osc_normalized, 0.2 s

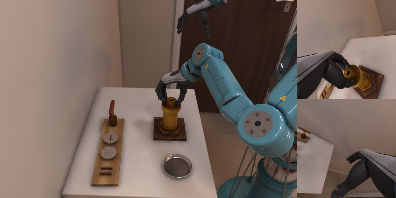R 468 -67 290, 0 0 -100, 100 0 0, 96, tips 15 -13 123, 21 106 124, 4 106 125. L 445 201 140, 0 1 -100, -100 4 0, 35, tips 15 -22 124, 24 -72 125, 6 -72 125. Base. Camera 208 888 657, 35 -74 -58, -90 -44 1

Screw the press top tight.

[0.000, 0.000, 0.000, 0.000, 0.000, 0.000, -1.00, 0.000, 0.000, 0.000, 0.000, 0.000, 0.000, 0.000, 0.000, 0.000, 0.000, 0.003, 0.001, -0.006, -0.007, 0.677, 0.28, 0.000, 0.000, 0.000, 0.000, 0.000, 0.000, 0.000, 0.000, 0.000, 0.000, 0.000, 0.000]
